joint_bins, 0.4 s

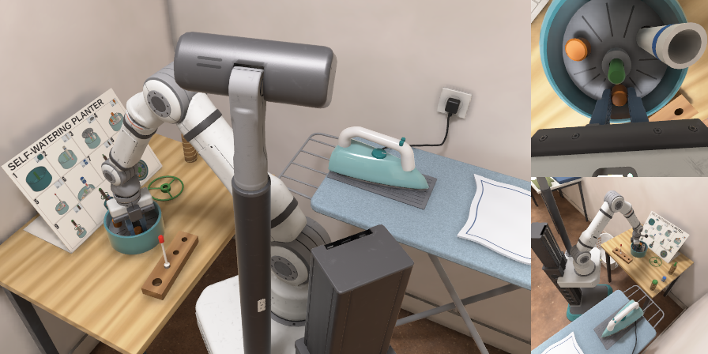R joints -34 38 110 0 33 29, 471 279 62, -3 -2 -100, 8 -100 2, 22. Torso joints 481. Base. Camera -537 329 1107, 68 -29 -67, -40 -91 -1

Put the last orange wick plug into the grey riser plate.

128 128 128 128 128 128 77 128 128 128 128
